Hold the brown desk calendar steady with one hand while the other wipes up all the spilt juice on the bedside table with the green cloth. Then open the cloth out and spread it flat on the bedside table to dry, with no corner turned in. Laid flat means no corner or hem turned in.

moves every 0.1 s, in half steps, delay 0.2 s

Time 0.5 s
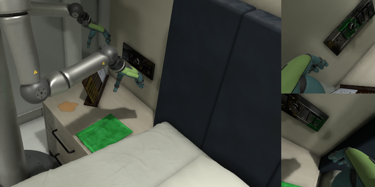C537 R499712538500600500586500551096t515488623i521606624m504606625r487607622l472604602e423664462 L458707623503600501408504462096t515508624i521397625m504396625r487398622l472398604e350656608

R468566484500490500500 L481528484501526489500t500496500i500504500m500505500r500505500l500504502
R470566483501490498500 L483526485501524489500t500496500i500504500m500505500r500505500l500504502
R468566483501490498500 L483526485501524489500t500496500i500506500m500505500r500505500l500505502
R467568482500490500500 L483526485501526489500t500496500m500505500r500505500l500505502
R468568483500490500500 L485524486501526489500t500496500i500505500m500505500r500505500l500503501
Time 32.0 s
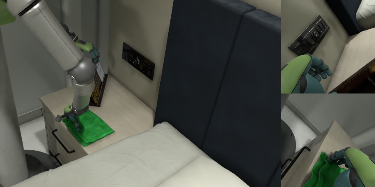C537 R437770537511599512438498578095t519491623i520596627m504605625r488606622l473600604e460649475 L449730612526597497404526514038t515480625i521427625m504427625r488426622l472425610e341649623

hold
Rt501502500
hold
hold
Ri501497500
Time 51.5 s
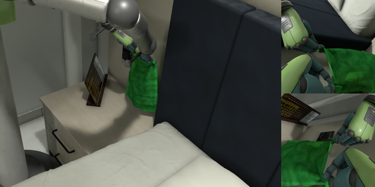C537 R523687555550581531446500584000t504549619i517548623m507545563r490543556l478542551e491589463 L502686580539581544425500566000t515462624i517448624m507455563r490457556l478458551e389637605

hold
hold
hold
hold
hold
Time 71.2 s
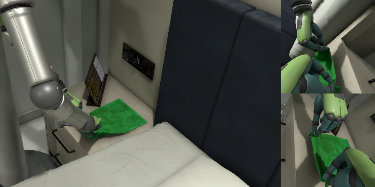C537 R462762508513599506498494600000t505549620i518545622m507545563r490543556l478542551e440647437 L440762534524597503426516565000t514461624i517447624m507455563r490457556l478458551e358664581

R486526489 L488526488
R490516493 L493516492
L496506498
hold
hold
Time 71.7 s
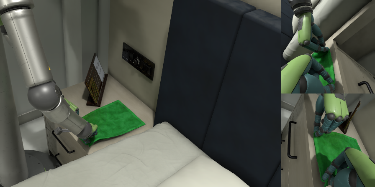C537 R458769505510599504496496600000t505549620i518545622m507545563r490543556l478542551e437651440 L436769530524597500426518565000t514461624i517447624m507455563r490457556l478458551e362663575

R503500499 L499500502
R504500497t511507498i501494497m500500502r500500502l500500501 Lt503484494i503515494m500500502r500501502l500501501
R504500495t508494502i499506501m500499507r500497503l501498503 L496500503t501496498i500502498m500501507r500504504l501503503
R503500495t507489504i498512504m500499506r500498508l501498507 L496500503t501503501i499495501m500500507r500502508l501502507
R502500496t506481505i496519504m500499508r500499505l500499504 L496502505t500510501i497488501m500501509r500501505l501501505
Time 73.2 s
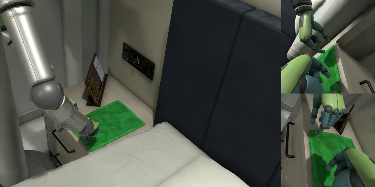C537 R460763503510599504496497600020t515522625i515572625m507544574r490540566l478539559e441645435 L434763532524597500426518565019t515477624i515429625m507456574r490460566l478461560e354664583

hold
R489502519495498502500 L484496519498502504500
R476502537488496501500 L467494537499504506500
R469500545486494502500 L460498545499506506500
R467500540486494502500 L467496537500506504500
R469502541484494501500 L471496537499504506500
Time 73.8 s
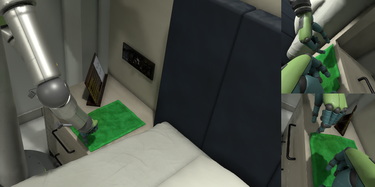C537 R457763507509600500494501600021t515522624i515572625m507544574r490540566l478539559e447644438 L431762536521598499427516566020t515477624i515429625m507456574r490460566l479461560e351663589

R462504546481494502500 L470496534497504505500
R460504550479492503500 L476496531498504504500
R469506536480492504500 L485500517
R480508524486494502500 L496500505
R487514514
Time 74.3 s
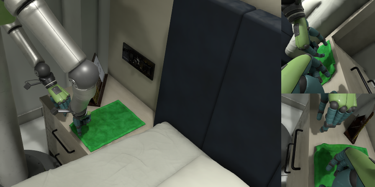C537 R448763519509599485488516598021t515522624i515572625m507544574r490540566l478539559e466640460 L422761546517598498429514569020t515477624i515429625m507456574r490460566l479461560e350659602

R489520513497500501500
R493524505
R496522503
R500514500
hold
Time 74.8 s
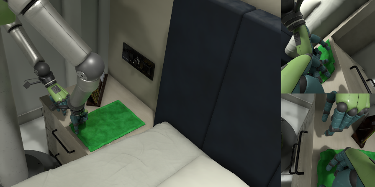C537 R444767523508597479486522596021t515522624i515572625m507544574r490540566l478539559e467643471 L422761546517598497429514569020t515477624i515429625m507456574r490460566l479461560e350659603

hold
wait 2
R500502500
R500504500
R500504500
hold
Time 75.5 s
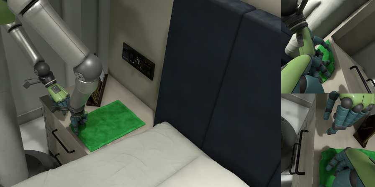C537 R444769523508597479486522597021t515522624i515572625m507544574r490540566l478539559e465644471 L422761546517598498429514569020t515477624i515429625m507456574r490460566l479461560e350659603

hold
R501502498i499500500
R501504498
hold
Ri500500501
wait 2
R501504498
Ri500501500
hold
R502504496i500502500
R511504492
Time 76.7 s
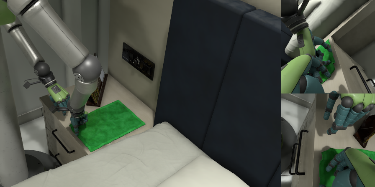C537 R444770523508597479486522597020t515522624i515570626m507544574r490540566l478539559e465644471 L422761546517598498429514569020t515477624i515429625m507456574r490460566l479461560e350659603

R519504487
R526504484
R526504484
R527504482
R528504483
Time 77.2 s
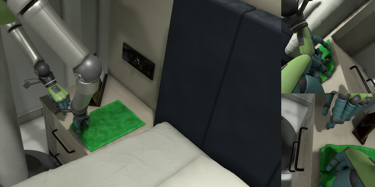C537 R448770521508598479486522597020t515522624i515571625m507544574r490540566l478539559e466644470 L422761546517598498429514569020t515477624i515429625m507456574r490460566l479461560e350659603

R527504482
R523504484
R513504491
hold
hold
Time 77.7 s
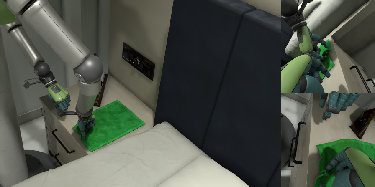C537 R454770517508598479486522597020t515522624i515571625m507544574r490540566l478539559e466642467 L422761546517598498429514569020t515477624i515429625m507456574r490460566l479461560e350659603

R500486500 L492482516
R494468504 L482464533
R473470516498500499500 L475452548
R455482525i500499500 L473450551499498502500
R451494523498498499500 L474454554498490504500
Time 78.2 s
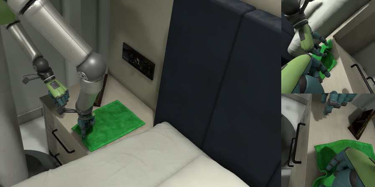C537 R453766518508597479486522597021t515522624i515572626m507544574r490540566l478539559e469640467 L419756551517598498429514569020t515477624i515429625m507456574r490460566l479461560e346658607

R459502520 L475460557497482505500
R472514513 L474464559496476509500
R485522508 L475464561496474509500
R494524504 L475464561496474509500
R499522502 L475466561497474507500
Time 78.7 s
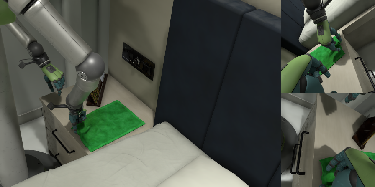C537 R442766522509597478486523596020t515522624i515571626m507544574r490540566l478539559e468642470 L412744566513599498419512558020t515477624i515429625m507456574r490460566l479461560e331652619

R500514500 L480472550496480505500
R500506500 L484480537498486504500
L495490520499492502500
L497498505
Ri500502500
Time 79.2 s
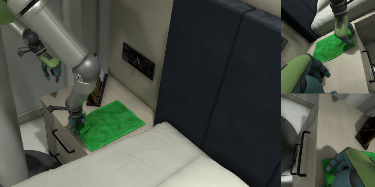C537 R442770523509597478485523596020t515522624i515570625m507544574r490540566l478539559e465645471 L406736579508600497410509542020t515477624i515429625m507456574r490460566l479461560e317647623

hold
R499502497i500503500
R494502504
R487504509
R481504515
R479502516i499504501
R475502519
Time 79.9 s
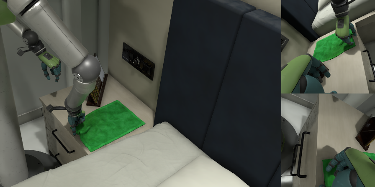C537 R441770524509597478486523596020t515522624i515570625m507544574r490540566l478539559e464645472 L406736579508600497410509542020t515477624i515429625m507456574r490460566l479461560e317646623

R475504519i499505501
R475504519
R476502517i500506501
R477502516i500507502
R481504513
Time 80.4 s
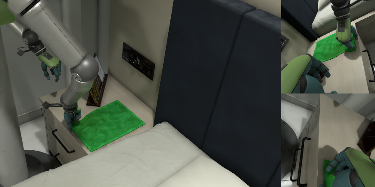C537 R435770529509597478486523596019t515522624i515569625m507544574r490540566l478539559e462648476 L406736579508600497410509542020t515477624i515429625m507456574r490460566l479461560e317646623

R486504506i500507501
hold
Ri500508501
hold
R498502499i501508501
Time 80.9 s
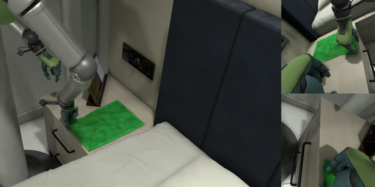C537 R432770532509597479486523596020t515522624i515570625m507544574r490540566l478539559e461649478 L406736579508600497410509542020t515477624i515429625m507456574r490460566l479461560e317646623

R505486503
R518472509i500508501
R541476520i500501500
R559488529i500495499
R565496531i500494499
R558498528
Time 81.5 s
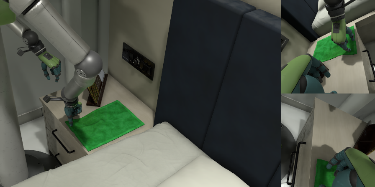C537 R438765535509597478486523596023t515522624i515577626m507544574r490540566l478539559e465645479 L406736579508600497410509542020t515477624i515429625m507456574r490460566l479461560e317646623

R541506520
R529514514
R513522506
R505524503
R498518499
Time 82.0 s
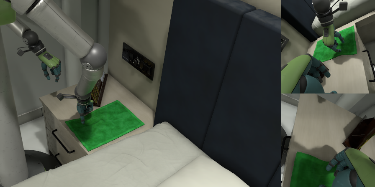C537 R450768541509597478485523596021t515522624i515572625m507544574r490540566l478539559e467643488 L406736579508600497410509542020t515477624i515429625m507456574r490460566l479461560e317646623

R498506499
hold
R499504497499500502500
hold
Ri499502501
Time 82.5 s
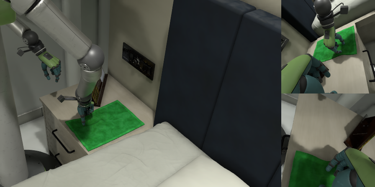C537 R449770541509597478486523596020t515522624i515570625m507544574r490540566l478539559e466644488 L406736579508600497410509542020t515477624i515429625m507456574r490460566l479461560e317646623

hold
R494502504
R489504510i500503501
R484504515i500504501
R482502514i500506501
R487502509i500508501
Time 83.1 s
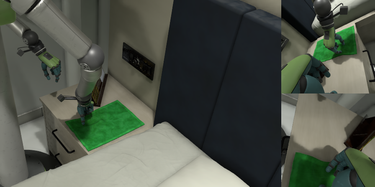C537 R449770543508597478486523596019t515522624i515568625m507544574r490540566l478539559e466644489 L406736579508600497410509542020t515477624i515429625m507456574r490460566l479461560e317646623

Ri500508501
R497502501i500509501
hold
R497500501i500510501
R497480501
R499456497t500498500i499511500
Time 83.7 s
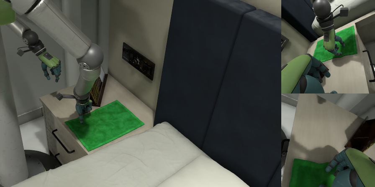C537 R447770545508597478486523596019t515522624i515569625m507544574r490540566l478539559e465645491 L406736579508600497410509542020t515477624i515429625m507456574r490460566l479461560e317646623

R506436487504504500500t500497500i500505499
R511428477508508502500t500496500i500499499
R520424463513514504500t500495500i500499500
R527420453518520504500t500495500i500500501e517460382
R531422446520522505500t500494500i500503500
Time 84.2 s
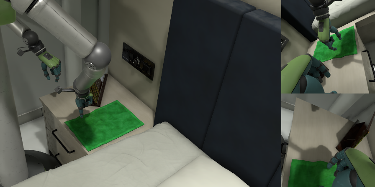C537 R448755542507598482489519598027t515519624i515578625m507544574r490540566l478539559e472638482 L406736579508600497410509542020t515477624i515429625m507456574r490460566l479461560e317646623

R529424449520520505500t500497500i500501500
R523436456518516504500t500494500i500505500
R518452467514512502500
R511474481
R503492493502502501500
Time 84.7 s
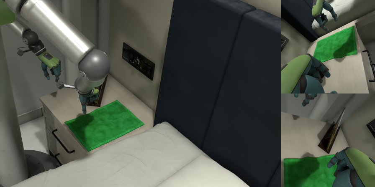C537 R455736530501600498506502600037t515512624i515582626m507544574r490540566l478539559e473628451 L406736579508600497410509542020t515477624i515429625m507456574r490460566l479461560e317646623

hold
hold
hold
hold
hold
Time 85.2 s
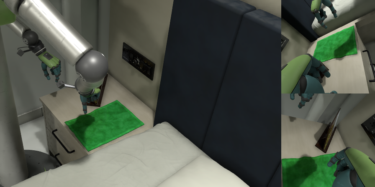C537 R456734528500600500508500600040t515509624i515584626m507544574r490540566l478539559e472626446 L406736579508600497410509542020t515477624i515429625m507456574r490460566l479461560e317646623

hold
hold
hold
hold
hold
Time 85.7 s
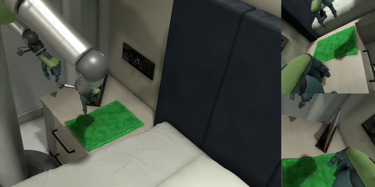C537 R456734528500600500508500600040t515509624i515584626m507544574r490540566l478539559e472626446 L406736579508600497410509542020t515477624i515429625m507456574r490460566l479461560e317646623

done
